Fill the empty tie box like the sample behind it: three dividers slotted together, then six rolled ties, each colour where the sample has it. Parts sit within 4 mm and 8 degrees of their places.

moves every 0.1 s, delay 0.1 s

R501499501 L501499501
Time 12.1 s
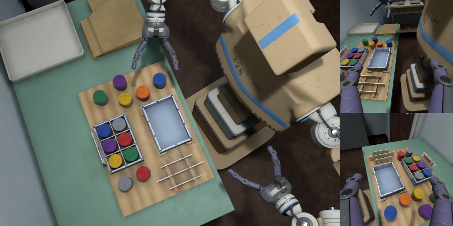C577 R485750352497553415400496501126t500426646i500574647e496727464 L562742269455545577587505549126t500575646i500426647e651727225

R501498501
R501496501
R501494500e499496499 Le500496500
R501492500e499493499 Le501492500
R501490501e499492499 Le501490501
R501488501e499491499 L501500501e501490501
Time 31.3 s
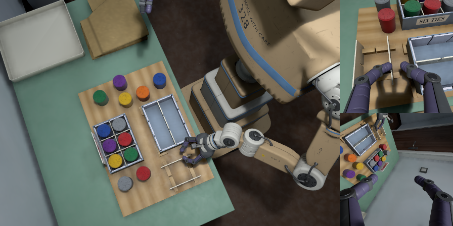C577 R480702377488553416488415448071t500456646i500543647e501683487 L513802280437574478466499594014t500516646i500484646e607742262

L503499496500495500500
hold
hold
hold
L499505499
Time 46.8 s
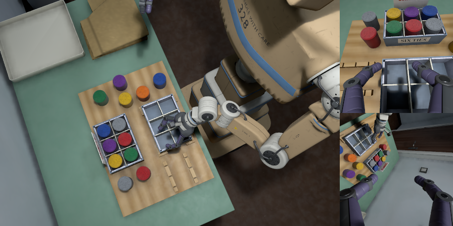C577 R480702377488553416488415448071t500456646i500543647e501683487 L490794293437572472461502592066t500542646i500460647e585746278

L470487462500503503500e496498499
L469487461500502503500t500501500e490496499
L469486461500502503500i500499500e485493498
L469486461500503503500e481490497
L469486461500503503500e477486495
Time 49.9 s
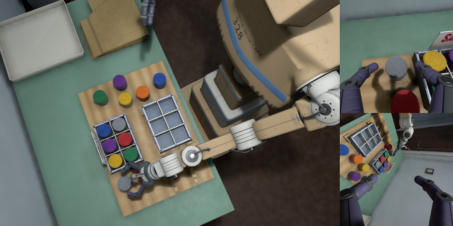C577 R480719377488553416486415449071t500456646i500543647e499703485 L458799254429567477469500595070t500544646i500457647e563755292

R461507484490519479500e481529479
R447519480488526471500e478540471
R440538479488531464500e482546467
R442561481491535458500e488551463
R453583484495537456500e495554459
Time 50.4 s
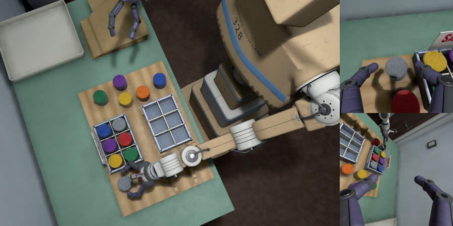C577 R453732367477546414429431482071t500456646i500543647e490724470 L457799254429567477469500595070t500544646i500457647e563755292

R471597487499536457500e502552460
R490599491503532461500e507547462
R505588494505526468500e510538467
R513568496506519476500e510527474
R512539498504511486500
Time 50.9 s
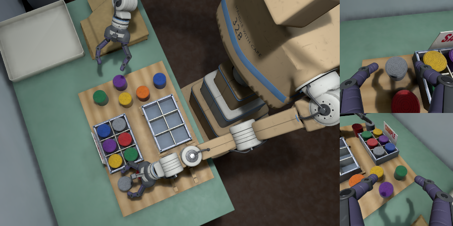C577 R444781362473567431405493531071t500456646i500543647e494746453 L458799254429567477469500595070t500544646i500457647e563756293

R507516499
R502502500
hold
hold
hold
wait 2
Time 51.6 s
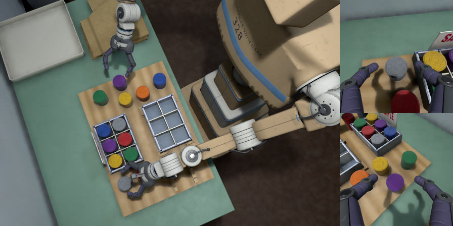C577 R446788362474571435407500537071t500456646i500543647e495747451 L458799254429567477469500595070t500544646i500457647e563755292

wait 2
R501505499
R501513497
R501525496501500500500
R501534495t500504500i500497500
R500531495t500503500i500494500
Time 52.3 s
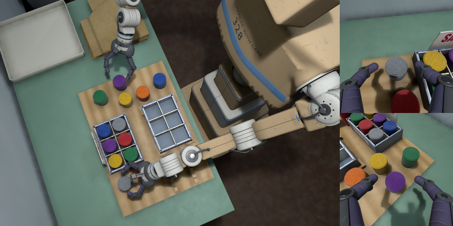C577 R445798361474572435407500537070t500457646i500543647e498751449 L458799254429567477469500595070t500544646i500457647e563755292

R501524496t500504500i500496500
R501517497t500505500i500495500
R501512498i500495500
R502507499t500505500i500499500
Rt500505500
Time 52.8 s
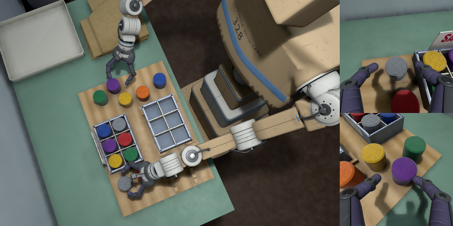C577 R445808360474572435407500537058t500463646i500538647e500754447 L458799254429567477469500595070t500544646i500457647e563755292

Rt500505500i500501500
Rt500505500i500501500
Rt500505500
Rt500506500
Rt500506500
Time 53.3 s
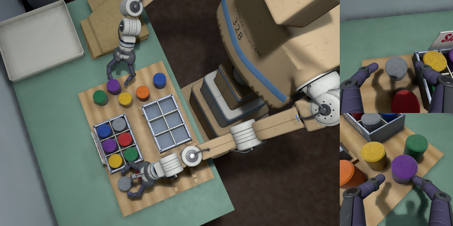C577 R445808359474572435407500537051t500472646i500539647e500754446 L458799254429567477469500595070t500544646i500457647e563755292

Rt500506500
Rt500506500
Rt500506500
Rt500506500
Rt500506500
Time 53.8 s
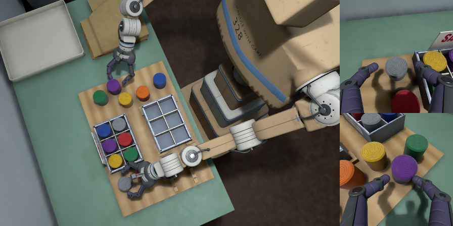C577 R445808359474572435407500537041t500481646i500539647e500754446 L458799254429567477469500595070t500544646i500457647e563755292

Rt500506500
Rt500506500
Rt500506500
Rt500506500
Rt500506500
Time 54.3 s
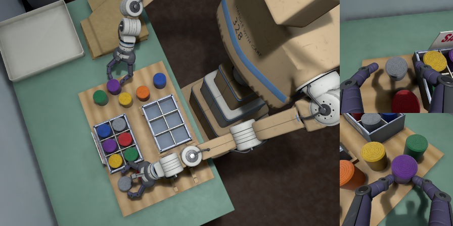C577 R445808359474572435407500537032t500491646i500539647e500754446 L458799254429567477469500595070t500544646i500457647e563755292

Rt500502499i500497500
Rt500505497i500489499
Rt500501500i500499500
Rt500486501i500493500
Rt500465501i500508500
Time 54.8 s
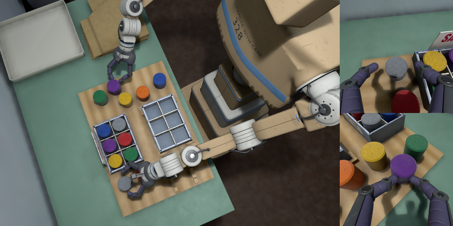C577 R445808359474572435407500537026t500492646i500534647e500754446 L458799254429567477469500595070t500544646i500457647e563755292

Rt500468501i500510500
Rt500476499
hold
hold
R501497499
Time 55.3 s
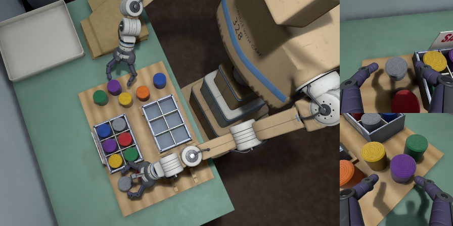C577 R445808359474572435407500537071t500456646i500543647e500754446 L458799254429567477469500595070t500544646i500457647e563755292

R501492499
R500486499
R495480498
R490477496499500500500
R489483495
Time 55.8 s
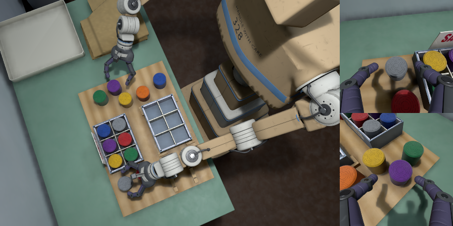C577 R442801358474571435407500537071t500456646i500543647e497751446 L458799254429567477469500595070t500544646i500457647e563755292

R491491495499500500500
R496496497
hold
hold
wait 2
R501499500
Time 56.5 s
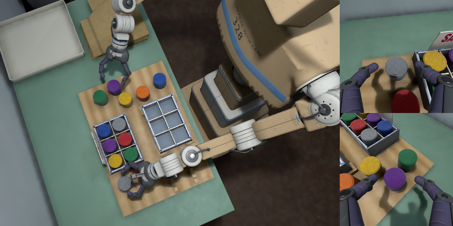C577 R439799357474571434407501537071t500456646i500543647e495750444 L458799254429567477469500595070t500544646i500457647e563755293

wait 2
R502499499
R501504497
R501509495t500501500i500499500
R501512493t500505500i500493500
R501514493i500495500
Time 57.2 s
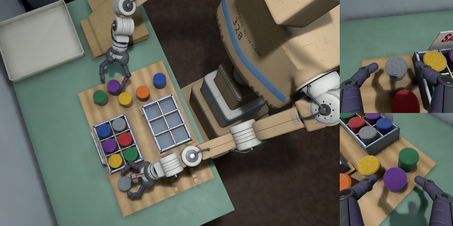C577 R439803355474571434407501537068t500457646i500542647e496751442 L458799254429567477469500595070t500544646i500457647e563755292

R500514495t500505500i500495500
R500510497t500505500i500495500
R501505499t500505500i500495500
Rt500505500i500495500
Rt500505500i500495500
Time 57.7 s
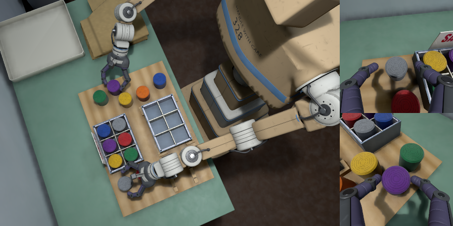C577 R439808354474571434407501537053t500465646i500535647e496753439 L458799254429567477469500595070t500544646i500457647e563755293

Rt500502500
R502497500t500507499i500488498
R502491500t500512497i500481495
R501483500t500513497i500480495
R501469499500500501500t500515497i500479495
R504459497
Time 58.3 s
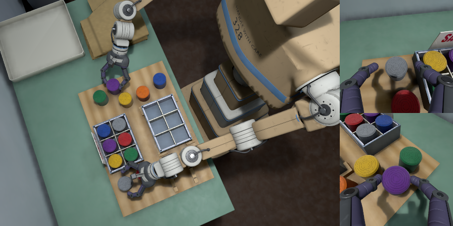C577 R439801354474571434407500537050t500466646i500533646e495751441 L458799254429567477469500595070t500544646i500457647e563755293

R512460490e491491499
R523468480
R532481472
R537492468
R539497466
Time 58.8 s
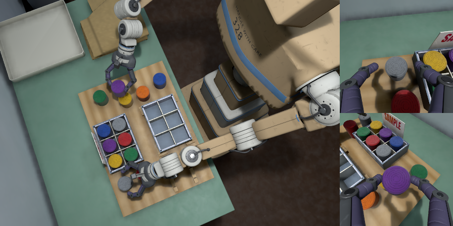C577 R452788343473571434407500538050t500466646i500533646e495752436 L458799254429567477469500595070t500544646i500457647e563755293

R538498467
R538498467
R539497466
R539497467e509506474
R538498468e509505474
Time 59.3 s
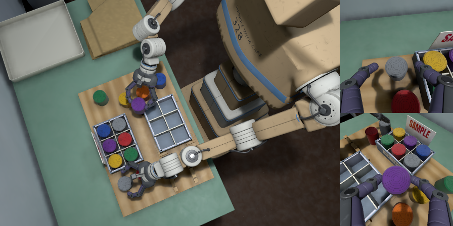C577 R472788325473571434407500538050t500466646i500533646e501757423 L458799254429567477469500595070t500544646i500457647e563755293

R536498468e510504474
R534500471e510503477
R524503480e506501486
R514505490e502500494
R507503497
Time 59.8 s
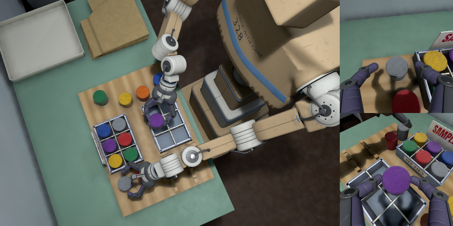C577 R487789312473571435407500537050t500466646i500533646e506759414 L458799254429567477469500595070t500544646i500457647e563755293

hold
R501499501
hold
R500500500
R501505500
R501511501
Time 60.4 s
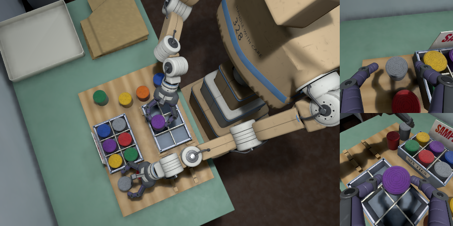C577 R487790312473571434407500537050t500466646i500533646e506759415 L458799254429567477469500595070t500544646i500457647e563755292

R501518501
R501523501
R501525501
R501525501e499500502
R501518501
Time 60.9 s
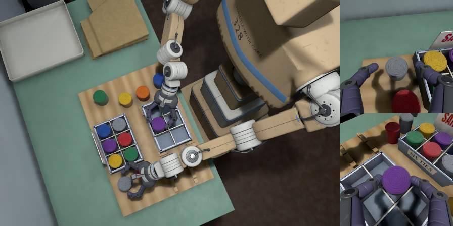C577 R487802312474571434407500537050t500466646i500533646e506760417 L458799254429567477469500595070t500544646i500457647e563755292

R501511501t500511498i500484497
R501505501t500504499i500494499
R501502501t500499500i500501500
Rt500497500i500503500
Rt500495500i500505500
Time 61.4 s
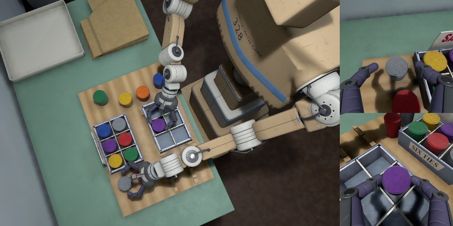C577 R487807312473571434407500537054t500465646i500535647e506760417 L458799254429567477469500595070t500544646i500457647e563755292

Rt500494500i500506500
Rt500496500i500504500
hold
hold
R501492501t500497501i500503500
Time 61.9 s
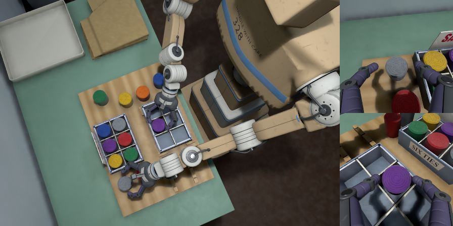C577 R487807312473571434407500537061t500461646i500538647e506760418 L458799254429567477469500595070t500544646i500457647e563755292

R501486503500499500500t500493501i500507500
R500483517501496500500t500496500i500505500
R500484532502493500500i500502500e491497526
R500489542502490500500e489494535
R500494548502489499500e489491540
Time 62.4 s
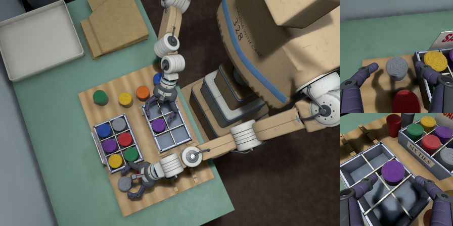C577 R487800323480572433404499528072t500456646i500544647e503759428 L458799254429567477469500595070t500544646i500457647e563755292

R500497549502488499500
R500498549502488499500
R500498549502488499500
R500498549502488499500
R500497547502488499500
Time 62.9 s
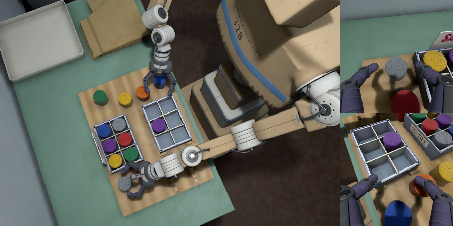C577 R487799349494574433400499508072t500456646i500544647e499752451 L458799254429567477469500595070t500544646i500457647e563755292

R500497544502489499500
R501498532502492500500
R501498521501495500500
R501498509
R501499502
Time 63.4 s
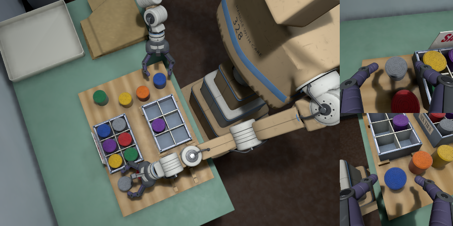C577 R486799365503575434400500495072t500456646i500544647e499744463 L458799254429567477469500595070t500544646i500457647e563755292

hold
hold
R502504497
R502509495t500504500i500496500
R503513494i500494500
R503515494t500504500i500496500
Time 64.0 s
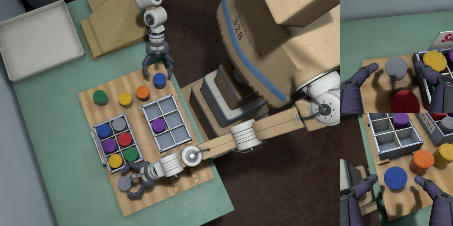C577 R487802363503575434400500495068t500457646i500542647e500747461 L458799254429567477469500595070t500544646i500457647e563755292

R502514495t500505500i500495500
R501510497t500505500i500495500
R501505499t500505500i500495500
Rt500505500i500495500
Rt500505500i500495500
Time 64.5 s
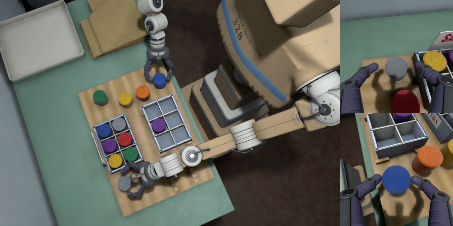C577 R487808362503575434400500495054t500464646i500535647e502749459 L458799254429567477469500595070t500544646i500457647e563755292

Rt500502499i500496499
R502498499t500507499i500488498
R502492499t500512497i500481495
R501482499t500514497i500480495
R500468498500501500500t500515497i500479495e486487500
R500459494500503500500
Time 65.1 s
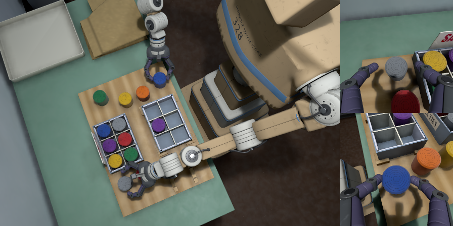C577 R487803361503576435400500495050t500466646i500533646e499746460 L458799254429567477469500595070t500544646i500457647e563755292

R499464480500508500500
R496475464500513500500
R494487454500516500500
R493494450500517500500
R493496451500517500500
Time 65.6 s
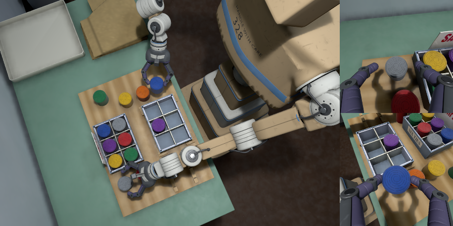C577 R484790345490575435401500516050t500467646i500533646e493749441 L458799254429567477469500595070t500544646i500457647e563755292

R494497455500516500500e508514446
R497498467500512501500e515516458
R499498479500508501500e515513472
R500499490e509506486
hold
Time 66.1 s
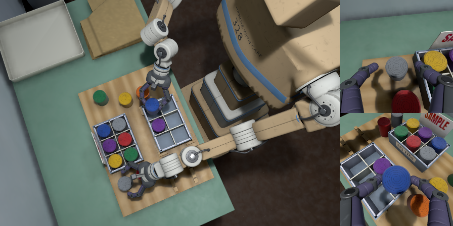C577 R481789327476575439407500537050t500467646i500533646e498755422 L458799254429567477469500595070t500544646i500457647e563755293

hold
hold
hold
R501504500
R501511500e508507503
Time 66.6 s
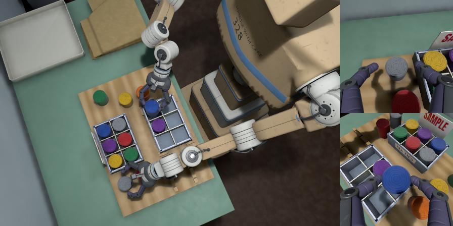C577 R481790327476575439407500537050t500467646i500533646e499755423 L458799254429567477469500595070t500544646i500457647e563755292

R501519501e514511505
R502524501
R501525501
R500524501
R501518501
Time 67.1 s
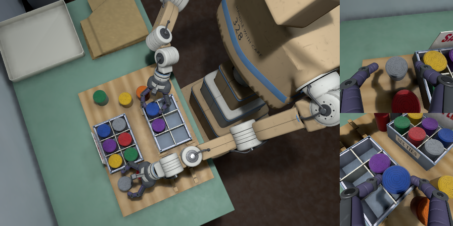C577 R481802327476576439407500537050t500467646i500533646e504760427 L458799254429567477469500595070t500544646i500457647e563755292

R501511501t500511498i500484497
R501505501t500504499i500495499
R502502501t500499500i500501500
Rt500497500i500503500
Rt500495500i500504500
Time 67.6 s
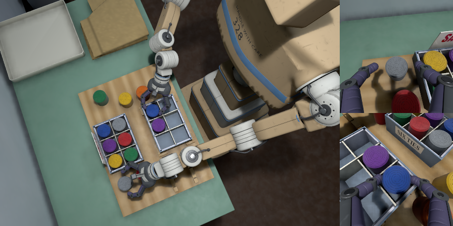C577 R481807327476575439407500537053t500465646i500535646e505760428 L458799254429567477469500595070t500544646i500457647e563755292

Rt500494500i500506500
Rt500496500i500504500
R501497500 L501499500
R501490500t500498500 L500503499
R501481500 L498509498i500501500
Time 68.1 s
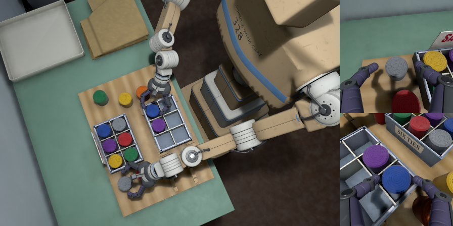C577 R481807327476575439407500537063t500460646i500540646e505760428 L457799254429567477469500595070t500544646i500457647e563755292

R501478500 L497513498t500496500i500506500
R501479501 L497515498i500505500
R501486501e494496495 L498513499t500495500i500505500
L499510500t500495500i500505500
L501505500t500495500i500505500
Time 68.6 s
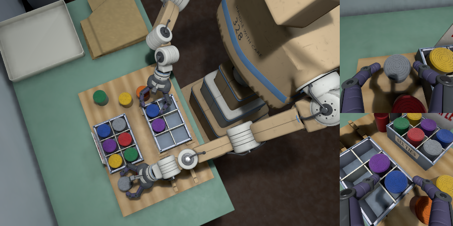C577 R481798327475575439407500537064t500459646i500540646e503759426 L455807253429567477469500595061t500539646i500462647e559751290

Lt500495500i500505500
Lt500495500i500505500
Lt500499500i500501500
Lt500495498i500509498
Lt500490497i500517496
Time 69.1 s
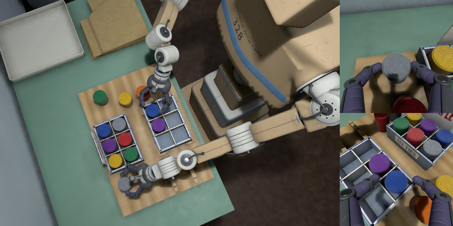C577 R481798327476575439407500537064t500459646i500540646e503759426 L455808253429567477469500595052t500535646i500466647e559751290

L502497501t500486497i500521495
hold
L502497501t500486497i500521495
hold
hold
R493499504500501500500t500497500i500504500 L502491501
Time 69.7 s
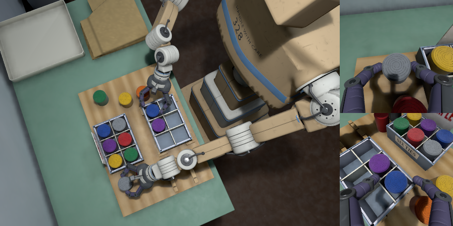C577 R481798327476575439407500537064t500459646i500540646e503759426 L455808253429567477469500595050t500534646i500467646e559751290

R484499510499502500500 L502481501500501500500
R472500518498503501500 L502467501
R462501524497504502500 L503458503500502500500
R457500526497504502500 L509462515500504500500
R457500526497504501500 L516470528500507500500
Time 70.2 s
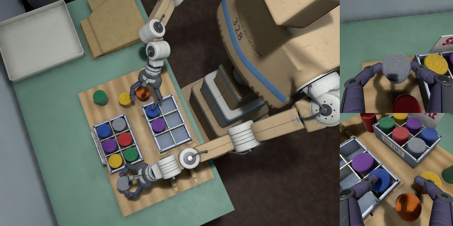C577 R466799335471573438409500542070t500456646i500543646e500757435 L456794254428567479471500596050t500534646i500467646e563755293

R468500520498503501500 L521484537500510500500e521517513
R479499514498502501500 L525494542500511500500e525518510
R490498506 L526500544500512500500e527517508
L526501544500512500500e524514510
R501499500 L526501544500512500500e522512510
